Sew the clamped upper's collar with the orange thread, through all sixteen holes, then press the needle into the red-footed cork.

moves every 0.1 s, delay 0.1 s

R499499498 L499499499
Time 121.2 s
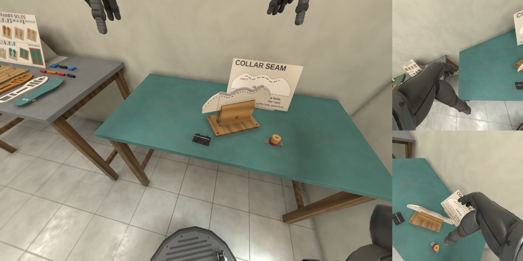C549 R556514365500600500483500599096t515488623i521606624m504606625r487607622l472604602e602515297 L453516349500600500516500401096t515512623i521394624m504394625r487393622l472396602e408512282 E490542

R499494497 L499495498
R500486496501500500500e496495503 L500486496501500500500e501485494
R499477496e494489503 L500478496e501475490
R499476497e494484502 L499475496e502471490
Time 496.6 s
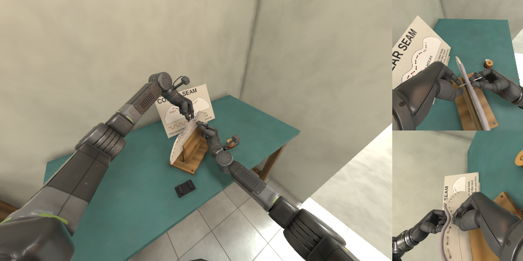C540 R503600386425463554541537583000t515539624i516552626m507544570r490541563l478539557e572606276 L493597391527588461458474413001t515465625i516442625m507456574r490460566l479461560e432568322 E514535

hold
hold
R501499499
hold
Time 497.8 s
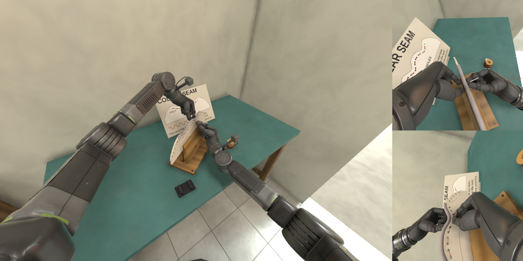C540 R502600386425463554541538583000t515539624i516552626m507544570r490541563l478539557e571606276 L494597391525589462458474413001t515465625i516442625m507456574r490460566l479461560e433568323 E514535

hold
hold
hold
hold
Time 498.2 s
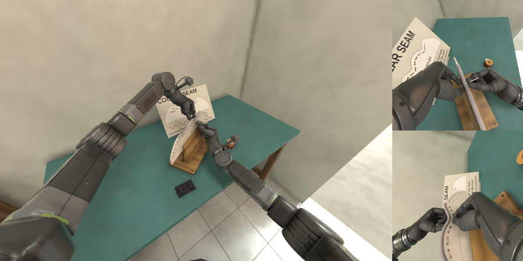C540 R502600386425463554541538583000t515539624i516552626m507544570r490541563l478539557e571606276 L494597391525589462458474413001t515465625i516442625m507456574r490460566l479461560e433568323 E514535

hold
hold
hold
hold
hold
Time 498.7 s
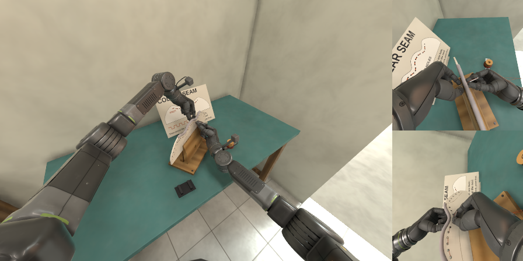C540 R502600386425463554541538583000t515539624i516552626m507544570r490541563l478539557e571606276 L494597391525589462458474413001t515465625i516442625m507456574r490460566l479461560e433568323 E514535

hold
hold
hold
hold
hold
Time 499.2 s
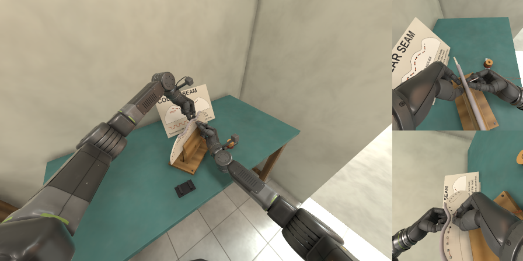C540 R502600386425463554541538583000t515539624i516552626m507544570r490541563l478539557e571606276 L494597391525589462458474413001t515465625i516442625m507456574r490460566l479461560e433568323 E514535

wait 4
Lt500496500i500501501
Lt500494500i500504501
Lt500494500i500505500
Li501506499
Rt500502500 Lt501497498i501504498m500500499r500500499l500500499
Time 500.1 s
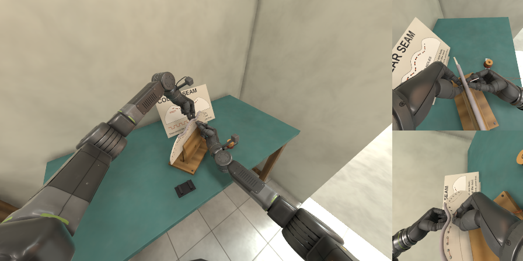C540 R502600386425463554541538583000t515539624i516552626m507544570r490541563l478539557e571606276 L494597391525589462458474413000t515460625i516445626m507456574r490460566l479461560e433568323 E514535

Rt500501500i500499499m500500501r500500501 Lm500500497r500500498l500500498
Rt500499500i500503500m500500503r500500502l501500502 Lt500495498i500504499r500500497
Rt500497500i500506500m500500504 Lm500500498l500500498
Ri500506500r500500502 Lm500500499
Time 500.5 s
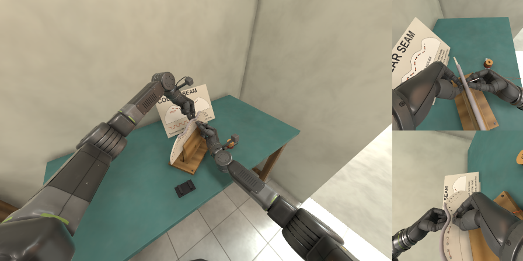C540 R502600386425463554541538583000t515538624i516553626m507544571r490541563l478539557e571606276 L494597391525589462458474413000t515460624i516446626m507456572r490460564l478461558e433568322 E514535

Rt499497500i499504500l500500501
Rr500499501l500500501 L500498499
R504499496 L497499500503501500500
R507501494 L494499501507501499500
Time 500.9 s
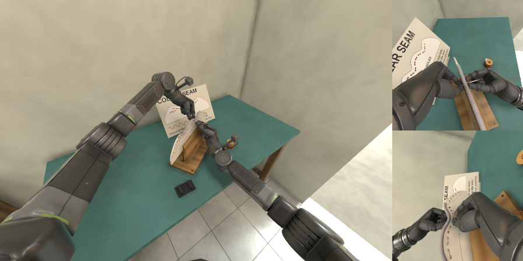C540 R502600386425463554541538583001t515535624i516559626m507544574r490541565l479539559e571606276 L494597391525589462458474413000t515459624i516446626m507456571r490460563l478461557e433568323 E514535

R509503493 L491500501510500499500
R508503492 L490500501513500498500
R508504493t500501500 L490501501514501498500t501497500m500500499r500499499
R506505493 L492502501514501498500
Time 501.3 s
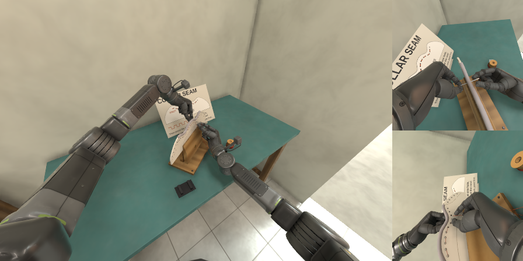C540 R505601384425463554541538583001t515535624i516559626m507544574r490540566l479539559e573608274 L491598392526593473458486411000t515459624i516446626m507456571r490460563l478461557e426571320 E514535

R505504494 L494501500511501499500
R504502496 L496500500508501499500t500497499
Lt500499500i500501500
L500500499501500500500t500501500i500499500
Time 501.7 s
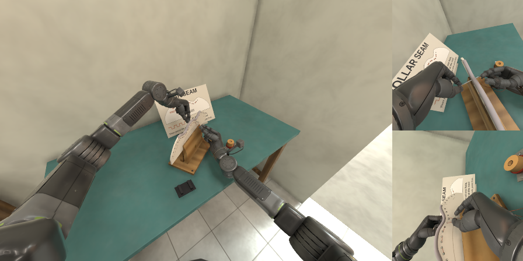C540 R507603383425463554541538583001t515535624i516559626m507544574r490540566l479539559e575609272 L488599393528595488456501410000t515460625i516446626m507456570r490459562l478461557e420575317 E514535

Lt500501500i500499500
L501499498t500502500i500498500
Lt500503500i500497500
Lt500504500i499496500m500500501r500500501
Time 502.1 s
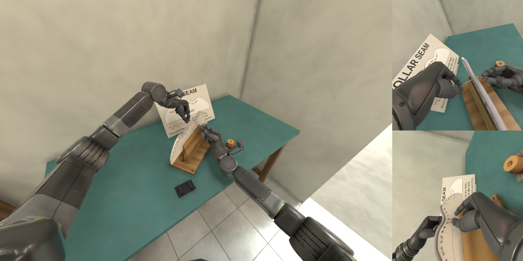C540 R507603383425463554541538583001t515536624i516559626m507544574r490540566l479539559e575609272 L488599393528595488456502410000t515461625i516444626m507456570r490459562l478461557e419576317 E514535

Lt500503499m500500502r500500502l500500502
Li500499499
Lm500500502r500500502
L502498498501500501500l501500501
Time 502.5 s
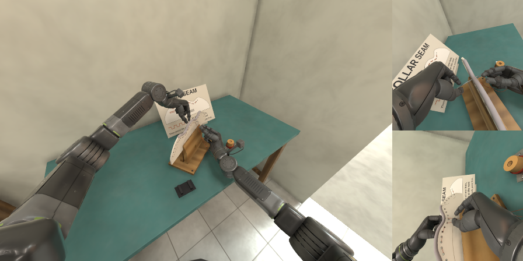C540 R507603383425463554541538583001t515536624i516559626m507544574r490540566l479539559e575609272 L488599393528595488456502410001t515465624i516441626m507456572r490459564l478461558e419576317 E514535

L508497496503500506500m500500502r500501501
R501499498 L514496493505499510500r500501501
L517495491506500512500
L514496492506500511500
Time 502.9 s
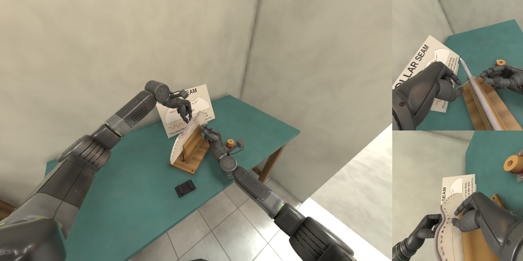C540 R507603383425463554541538583001t515536624i516559626m507544574r490540566l479539559e575609272 L490599392521597492456502410001t515465624i516442625m507456574r490460565l479461559e421575317 E514535

L510496494504500508500e506493504
L506498496503500505500e504494503
L503498498
L502499498501500501500
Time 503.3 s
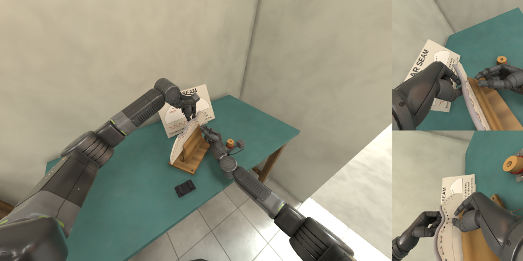C540 R507603382425463554541538583001t515536624i516559626m507544574r490540566l479539559e575610272 L493598391510600498456502410001t515465624i516442625m507456574r490460566l479461559e422572319 E514535

hold
hold
hold
Lt500496500i500504500
hold
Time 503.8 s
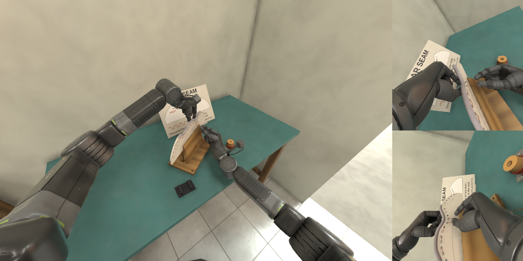C540 R507604383425463554541538583001t515536624i516559626m507544574r490540566l479539559e575610272 L494598391509600498456502410001t515465624i516442625m507456574r490460566l479461559e423572319 E514535

Lt500496500i500504500
Lt500496500i500504500
Lt500496500i500504500
Lt500499499i500502499
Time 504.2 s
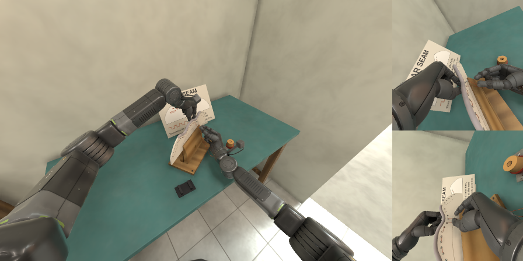C540 R507604383425463554541538583001t515536624i516559626m507544574r490540566l479539559e575610272 L494598391509600498456502410000t515461624i516445626m507456574r490460566l479461559e423572319 E514535

Lt501498499i501502499m500500498r500499499l500500499
Lr500499498l500500498
L500499499t500497499i500503499m500500497
L498499500i500503499r500500498
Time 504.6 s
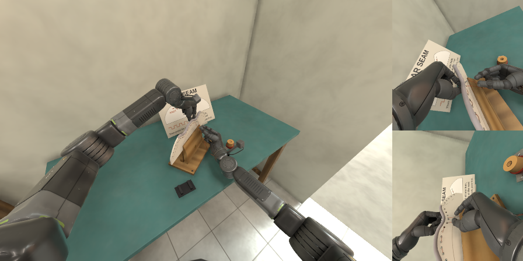C540 R507604383425463554541538583001t515536624i516559626m507544574r490540566l479539559e575610272 L494598391509600498456502410000t515460624i517446626m507456573r490459565l479461558e423572319 E514535

R504496499501499499500 L495499501
R511493498501497497500 L492500503
R514489501501494493500 L491501503
R512485505501490489500 L490501504
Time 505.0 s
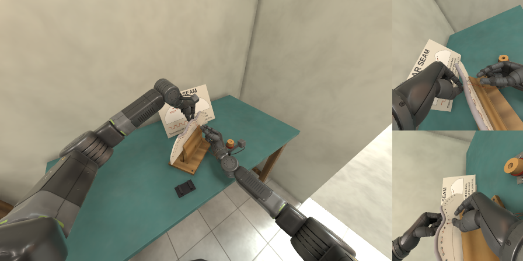C540 R509603382423464553540536584001t515536624i516559626m507544574r490540566l479539559e577609272 L492598392509600498456502410000t515460624i516446625m507456571r490459563l479461557e422572319 E514535

R507484508501487486500 L485501506
R505487508500487485500 L477500508
R503491506499487484500 L466500505499500501500
R502492504498487484500 L456500498498500503500
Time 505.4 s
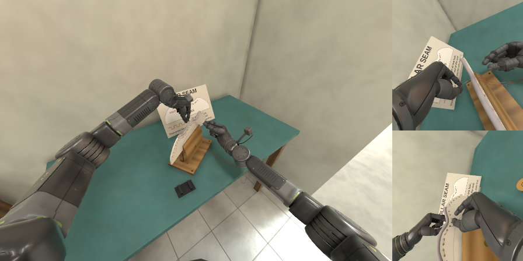C540 R511598385411477540533529590001t515536624i516559626m507544574r490540566l479539559e584600276 L485599394509600498456502410000t515460624i516446625m507456571r490459563l479461557e419573318 E514535

R501494502497488484500 L447501492497499504500
R501495501497488484500 L444501488497499505500
R502496500496489484500 L443502487498499505500
R502497499496489484500 L443501486498499506500e466493480
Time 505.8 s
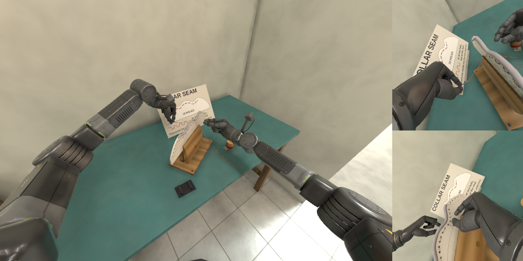C540 R511597386403499524523526594001t515536624i516559626m507544574r490540566l479539559e589588282 L466600392504600495457497410000t515460624i516446625m507456571r490459563l479461557e408572312 E514535

R502497499495490483500 L443501486498499506500
R501497499494491483500 L443500486498498507500
R501495499494492483500 L443500485498498507500
R500496498494494482500 L444499484498498507500
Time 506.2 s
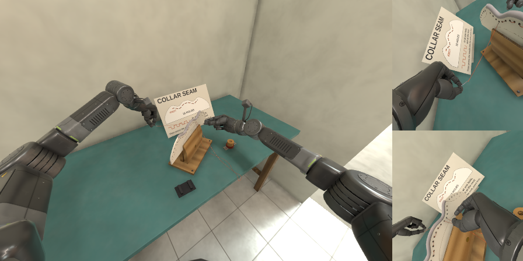C540 R512597385403523510516529594001t515536624i516559626m507544574r490540566l479539559e590576287 L442601387496600493459492409000t515460624i516446625m507456571r490459563l479461557e395569304 E514535

R499495498493496481500 L444499482498498508500
R500494499493498481500 L445498482498498509500
R500494500494500481500 L445497481498498509500
R500495500494503481500e483464509 L446497481498498509500
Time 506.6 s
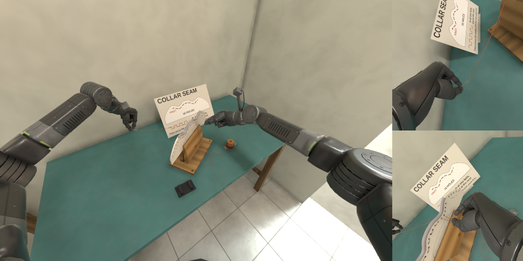C540 R512597385412547500518533593001t515536624i516559626m507544574r490540566l479539559e587563291 L419601380485598490463485408000t515460624i516446625m507456571r490459563l479461557e385566294 E514535

R499495500495505482500e481464508 L445496480498498510500
R499495500496507483500 L445496479498498511500
R499497499497507486500 L446495478498498511500
R499498498498507489500 L447494477498498511500
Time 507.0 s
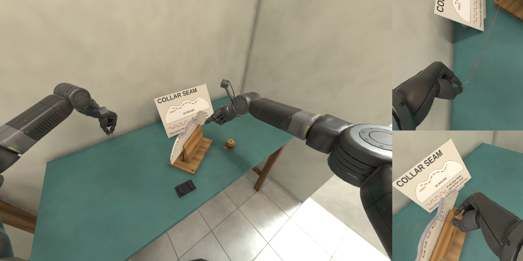C540 R512596386426567501532534589001t515536624i516559626m507544574r490540566l479539559e581549294 L396600373473595487468478408000t515460624i516446625m507456571r490459563l479461557e377561285 E514535

R500499498499505493500 L448493477498498511500
L448492476497497512500
L448491476497497512500
L448490475497498512500
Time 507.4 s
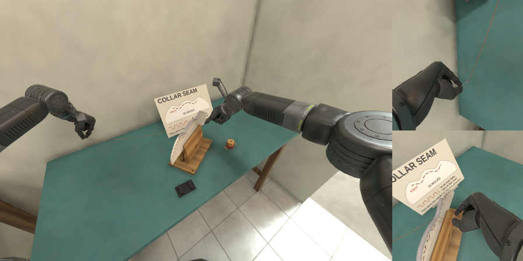C540 R513596386434575505542531585001t515536624i516559626m507544574r490540566l479539559e577544295 L375598364459590483475471408000t515460624i516446625m507456571r490459563l479461557e372556275 E514535

L448489475497498512500
L449488474497498513500
L449488473497498513500
L450487472497498514500
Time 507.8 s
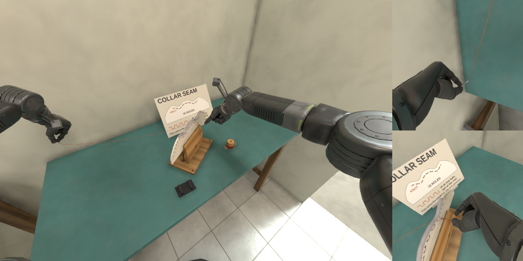C540 R512596386434575505541531585001t515536624i516559626m507544574r490540566l479539559e577544295 L353594354446581478483463408000t515460624i516446625m507456571r490459563l479461557e369551266 E514535

L451485473497497514500
L451484472496497514500e497493485
L451484472496498514500e498492484
L452484471495498514500e498493486
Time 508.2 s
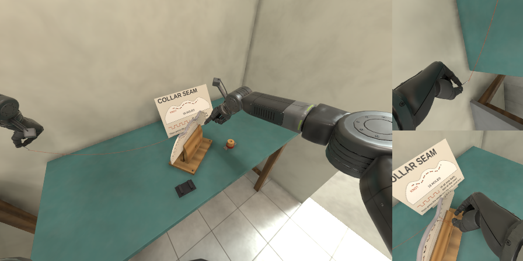C540 R513596386434575505541531585001t515536624i516559626m507544574r490540566l479539559e577544295 L332588343432568472494457410000t515460624i516446625m507456571r490459563l479461557e368546259 E514535

L453483470495498514500e499489486
L454481470495497514500e499491489
L454481469494497515500
L455480470494498515500
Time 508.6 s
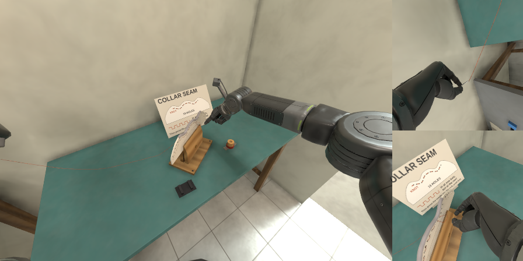C540 R513597386434575504541532585001t515536624i516559626m507544574r490540566l479539559e577544295 L312582331422552465506451413000t515460624i516446625m507456571r490459563l479461557e367542253 E514535

L455478468494498515500
L456478468494497515500
L457477467494497515500
L457476467494497514500
